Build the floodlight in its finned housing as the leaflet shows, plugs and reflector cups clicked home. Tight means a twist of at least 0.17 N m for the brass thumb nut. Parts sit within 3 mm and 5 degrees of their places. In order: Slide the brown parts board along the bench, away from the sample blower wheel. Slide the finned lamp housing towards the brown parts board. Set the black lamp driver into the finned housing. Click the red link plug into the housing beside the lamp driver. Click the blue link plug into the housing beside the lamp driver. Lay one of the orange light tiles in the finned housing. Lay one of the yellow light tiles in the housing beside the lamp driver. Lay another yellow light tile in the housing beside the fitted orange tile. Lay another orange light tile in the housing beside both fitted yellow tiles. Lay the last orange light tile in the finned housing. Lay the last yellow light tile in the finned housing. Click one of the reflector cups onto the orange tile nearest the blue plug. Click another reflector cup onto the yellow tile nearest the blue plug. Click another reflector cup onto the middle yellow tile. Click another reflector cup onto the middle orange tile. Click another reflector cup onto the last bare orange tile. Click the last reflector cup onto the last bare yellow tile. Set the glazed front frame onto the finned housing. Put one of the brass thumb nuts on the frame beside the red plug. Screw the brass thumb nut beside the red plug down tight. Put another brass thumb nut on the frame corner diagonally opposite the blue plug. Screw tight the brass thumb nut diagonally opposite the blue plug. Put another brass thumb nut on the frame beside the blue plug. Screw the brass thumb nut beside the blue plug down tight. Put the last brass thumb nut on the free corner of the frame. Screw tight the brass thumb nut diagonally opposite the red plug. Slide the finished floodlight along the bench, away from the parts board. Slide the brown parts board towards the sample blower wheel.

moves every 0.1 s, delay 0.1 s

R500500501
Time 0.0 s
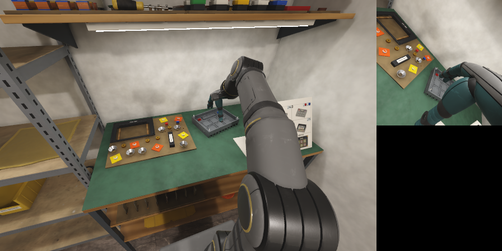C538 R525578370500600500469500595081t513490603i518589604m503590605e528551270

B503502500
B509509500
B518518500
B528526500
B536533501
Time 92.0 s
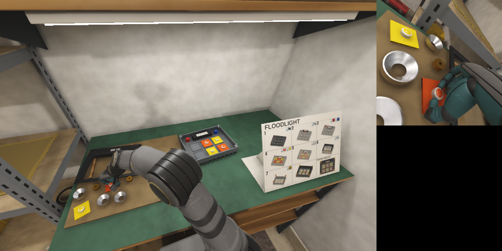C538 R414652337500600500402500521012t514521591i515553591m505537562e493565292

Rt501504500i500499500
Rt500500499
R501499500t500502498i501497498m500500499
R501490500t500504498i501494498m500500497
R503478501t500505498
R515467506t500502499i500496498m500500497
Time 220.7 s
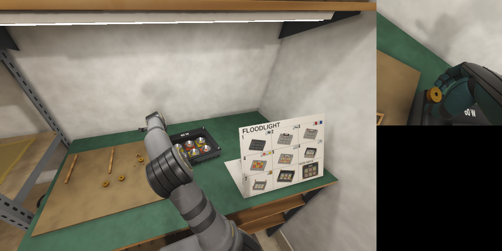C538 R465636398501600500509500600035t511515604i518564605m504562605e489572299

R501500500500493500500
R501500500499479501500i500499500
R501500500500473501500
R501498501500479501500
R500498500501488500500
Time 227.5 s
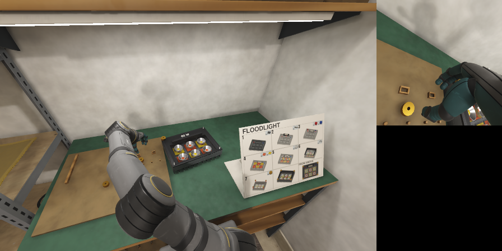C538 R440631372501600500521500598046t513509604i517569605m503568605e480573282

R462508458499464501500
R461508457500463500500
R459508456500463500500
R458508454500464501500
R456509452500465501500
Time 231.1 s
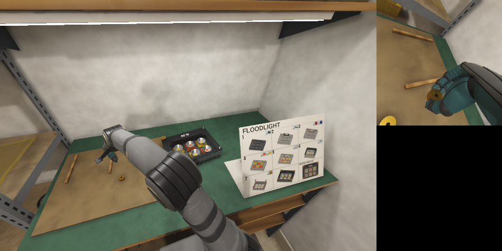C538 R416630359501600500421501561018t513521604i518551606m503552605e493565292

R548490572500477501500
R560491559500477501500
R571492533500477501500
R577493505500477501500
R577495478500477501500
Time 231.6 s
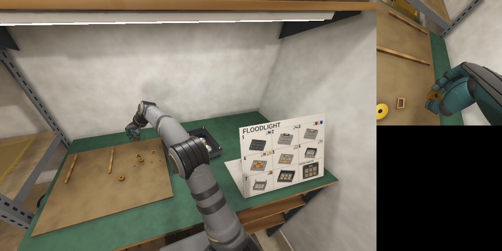C538 R435626385500600499406501535018t513521605i518551605m504552605e501574312

R574497459501477500500e541460470
R571499448500478500500e536461461
R568501443500480500500
R565502444499482500500
R560504447499485499500
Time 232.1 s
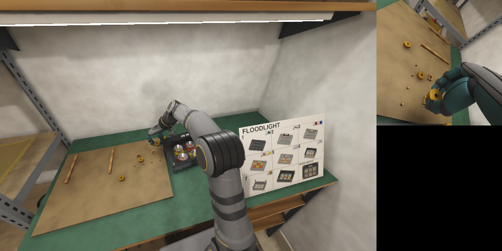C538 R464626372499600500400499506018t513521605i518551605m504552605e517560303

R548508457499489499500
R534512469499492499500
R520511482
hold
hold
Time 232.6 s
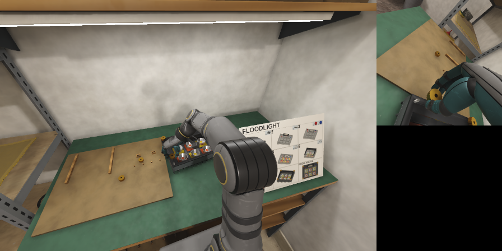C538 R481628357499600500400499490018t513521605i518551605m504552605e524554291

hold
hold
hold
R501504499494500501500
R501507499488500502500
R501511500486500502500
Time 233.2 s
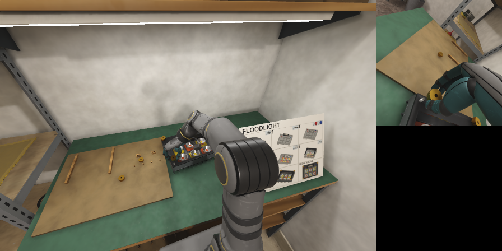C538 R482629356500600498401500490018t513521605i518551605m504552605e524554291

R501512501488500502500
R501512501492500502500
R501510500
R500509500
R500507500
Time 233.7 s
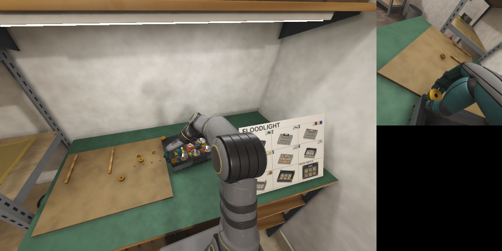C538 R482634355497599484401496490018t513521605i518551605m504552605e523557298

R500505500t502512497i499494498
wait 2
Rt502509498i500495499m500498499
Rt500503500i500498500m500499500
Rt500499500i500501500m500501500
Rt500499500m500501500
Rt500498500i500502500m500502500
Rt500498500i500503500m500503500
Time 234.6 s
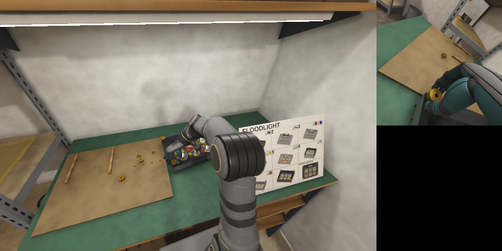C538 R482636355497599484401495490021t513519605i518552606m504553605e523558299

Rt500495500i500507500m500507500
Rt500492500i500512500m500511500
Rt500495500
Rt500499500
hold
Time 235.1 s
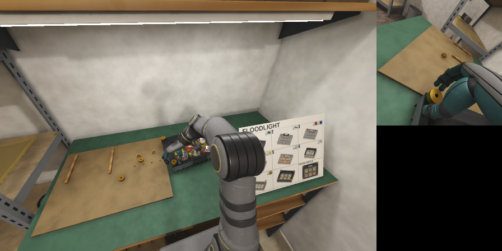C538 R482636355497599484401495490039t513512605i518564606m504564606e523558299

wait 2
R501500500504500499500
R500500499509500498500
R497500499513501497500
R493499498514501497500
R491499494510500498500
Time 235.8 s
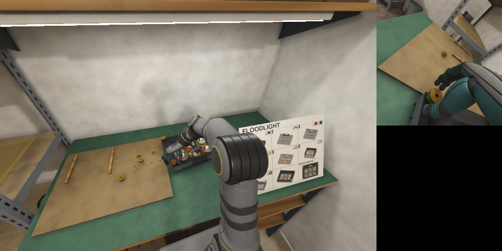C538 R482636355498600491401498490039t513513605i518565606m504565606e523556296

R490499490506500499500
R489500489
R486500491
R485500495
R484500500t500507500
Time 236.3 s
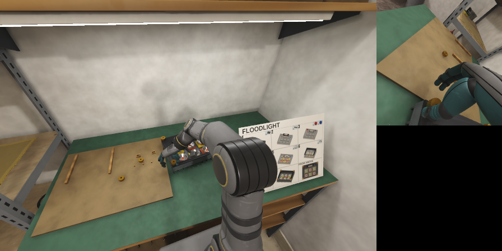C538 R478636352500600500400500490044t512508605i518565606m504565606e523554290

R486500506t499509499
R489500511t497510499
R494500515t495508499
R499500517t491507499
R506500516t489502499
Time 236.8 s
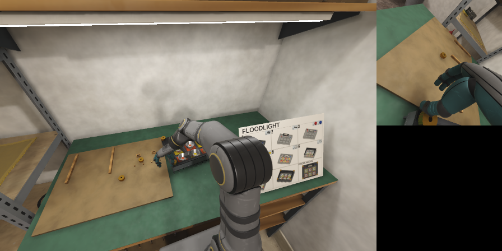C538 R474636353500600500400500491036t520516604i518565606m504565606e522555293

R511501513t490497500
R515501508t492492501
R516501502t495489501
R515501496t499487502
R512501491t502488501
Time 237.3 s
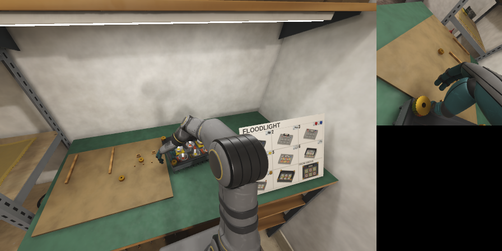C538 R476636357500600500400500490031t506522603i518565606m504565606e522556295

R507501488t505490501
R502500486t508494501
R496500487t510498501
R491500489t510502501
R488500494t508505501
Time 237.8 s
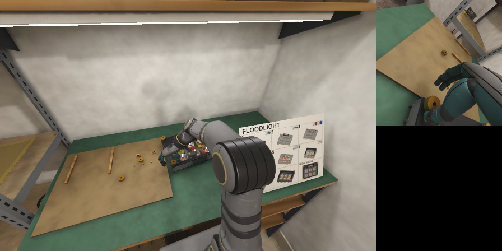C538 R479636353500600500400500490047t508505604i518565606m504565606e523554291

R486500499t505508500
R487500505t502510500
R489500510t499511500
R494500514t496511499
R499500516t494509499
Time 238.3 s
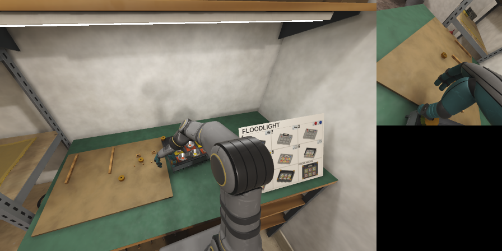C538 R474636353500600500400500490043t521509605i518565606m504565606e522555292

R506500516t492505499
R511501513t490499500
R515501508t488494501
R517502503t489489502
R516502497t492484502
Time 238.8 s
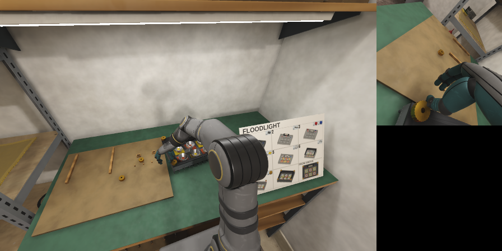C538 R475636357500600500400500490025t515528602i518565606m504565606e522556295

R514502492t497480503
R509501488t502481502
R503500486t507486501
R496500487t509493501
R491500490t509499501
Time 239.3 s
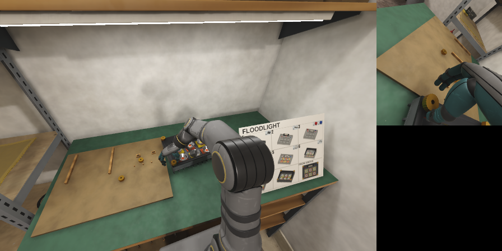C538 R479636354500600500400500490046t505506604i518565606m504565606e523555292

R488500495t507502501
R487500500t505506500
R488500506t502508500
R489500510t500511500
R494500514t496512500
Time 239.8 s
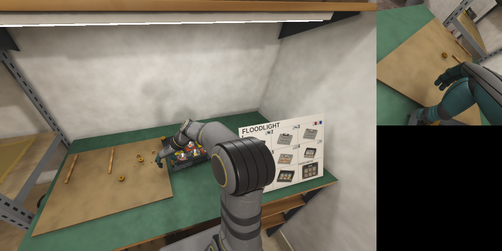C538 R475636352500600500400500491050t518503605i518565606m504565606e522554291

R499500516t493512500
R505500516t489510499
R511501515t486505499
R515501510t487498500
R517502504t487491501
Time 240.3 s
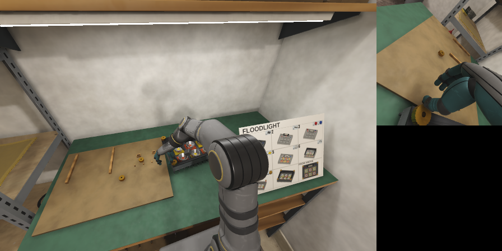C538 R474636356500600500400500491028t519525603i518565606m504565606e522556295

R516502497t491486502
R514502491t496482502
R508501487t501483502
R503500486t506487502
R496500487t510493501
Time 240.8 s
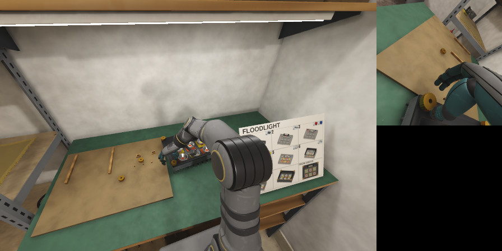C538 R479636355500600500400500490040t502513603i518565606m504565606e523555293

R491500490t511498501
R488500494t510503501
R486500499t508507501
R487500505t505510501
R489500510t502513500
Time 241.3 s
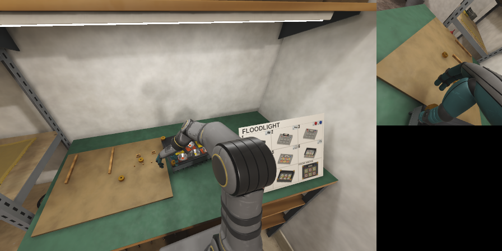C538 R476636352500600500400500490051t515502604i518565606m504565606e522554291

R494500514t498514500
R499500516t495512499
R505501516t492508499
R511501513t490502500
R515501508t488497501
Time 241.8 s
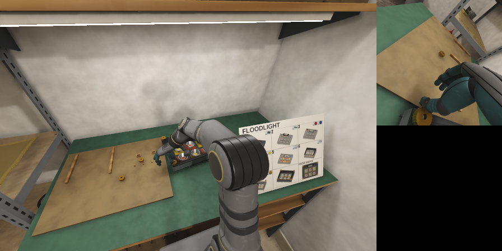C538 R473636355500600500400500491032t523521603i518565606m504565606e522556295

R517502504t487491501
R515502502t488485502
R511502501t492480502
Rt498478503
Rt503483501
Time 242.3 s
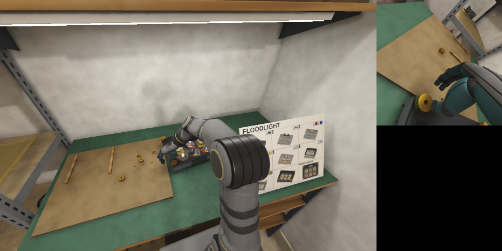C538 R478636357500600500400500490031t505522603i518565606m504565606e523556295

Rt505490501
Rt506501501
R501500500t505506501
R503500496t504507500
R505500492t503506500
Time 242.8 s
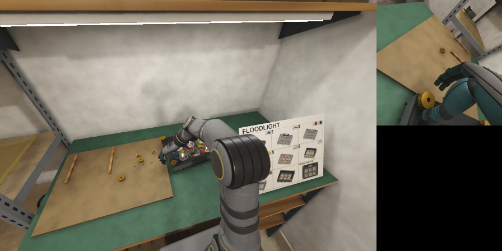C538 R478637357500600500400500490045t510508605i518565606m504565606e523556295

R503500488t503506500
R500499486t504506500
R494499487t505507500
R489500489t505508499
R486500494t504509499
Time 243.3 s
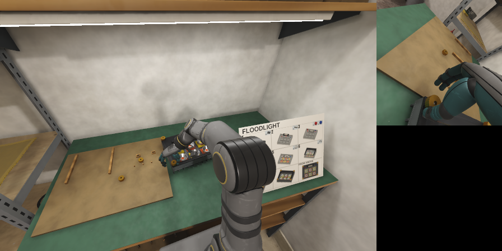C538 R479637353500600500400500490044t511509605i518565606m504565606e523554291

R485500499t502510499
R487500506t499509499
R490500511t497507499
R495500514t496504499
R500500516t494501500
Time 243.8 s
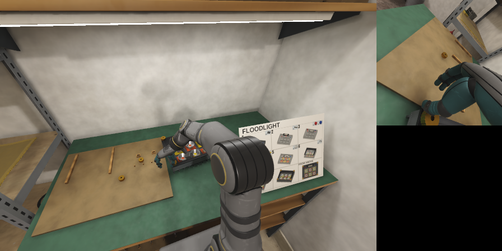C538 R474637353500600500400500490034t518518604i518565606m504565606e522555292

R506500515t493497500
R511500512t492494501
R515501508t492490501
R517501503t493486502
R520502502t495482502
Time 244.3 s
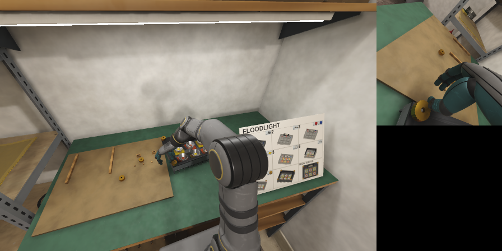C538 R475636357500600500400500490025t513527602i518565606m504565606e522556295

R522502502t498477503
R522503498t500472503
R521504493t504468503
R517505492t507464503
Rt510460503
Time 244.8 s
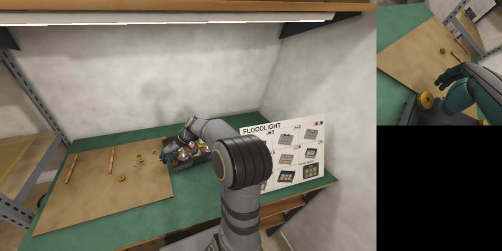C538 R480636356500600500401500490021t504531600i518565606m504565606e524555294

Rt507491500
R500500499t502510501
Rt500516501
Rt499512500
Rt500507500
